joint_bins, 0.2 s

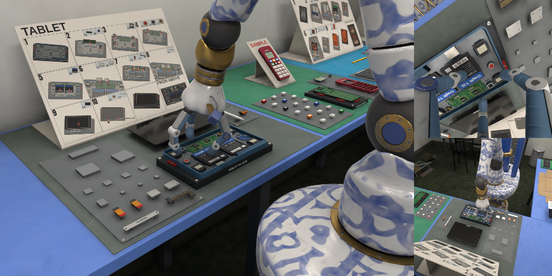R joints 3 17 3 127 14 25 -42, 462 27 44, 20 12 -97, 85 48 23, 67, tips 0 -40 144, 37 21 144, -37 21 144. Torso joints 413. Base. Camera -84 497 419, 65 -61 -45, -68 -73 -1

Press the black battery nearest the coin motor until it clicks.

129 133 129 128 129 123 126 122 128 128 128 128 128 128 128 128 128 128 128 128 128
